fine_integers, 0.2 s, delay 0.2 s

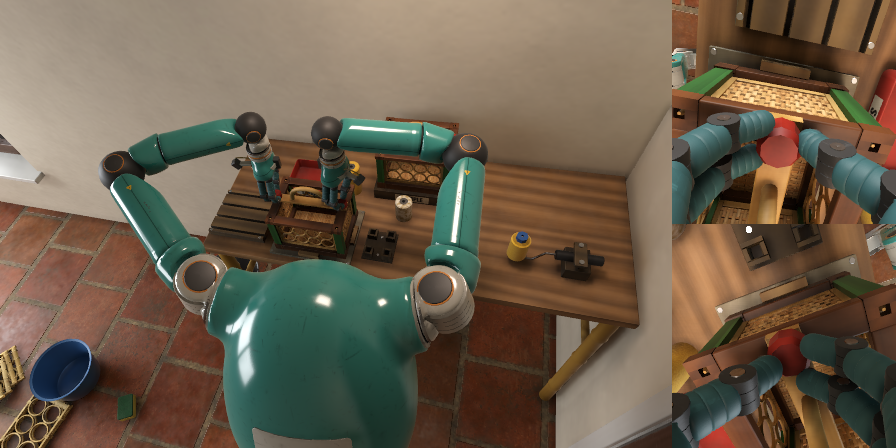R 417 12 179, 1 -1 -100, -90 43 -1, 9, tips 0 -10 141, 12 17 146, -12 15 146. L 439 198 172, 0 0 -100, 100 1 0, 15, tips 0 16 145, 12 -13 145, -12 -19 146. Base. Camera -303 -187 1106, 56 18 -81, 13 -98 -13
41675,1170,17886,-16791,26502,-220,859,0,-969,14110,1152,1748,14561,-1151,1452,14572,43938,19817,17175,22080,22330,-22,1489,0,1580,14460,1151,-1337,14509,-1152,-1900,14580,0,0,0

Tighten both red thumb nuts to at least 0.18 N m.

41471,1013,17484,-7982,30341,-115,60,0,1230,12811,1151,-554,13461,-1151,-751,13471,43838,19517,17237,27845,14377,24,31,0,-1917,12161,1152,1049,13312,-1151,1085,13183,-23,19,-2
